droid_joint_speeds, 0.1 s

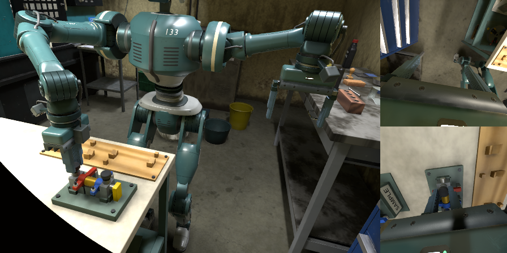R joints 99 12 -112 70 -74 74 -41, 539 -47 101, 0 0 -100, -99 -11 0, 23. L joints 4 104 6 104 106 -96 15, 357 468 252, 0 0 -100, 0 -100 0, 110. Torso joints 387. Base. Camera 936 335 488, -86 -19 -47, -26 96 7

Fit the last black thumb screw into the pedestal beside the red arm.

[0.09, -0.03, -0.12, 0.01, 0.12, -0.06, 2.28, 0.88, 0.00, 0.00, 0.00, 0.00, 0.00, 0.00, 0.00, 0.00, 0.000, 0.000, 0.000, 0.00]
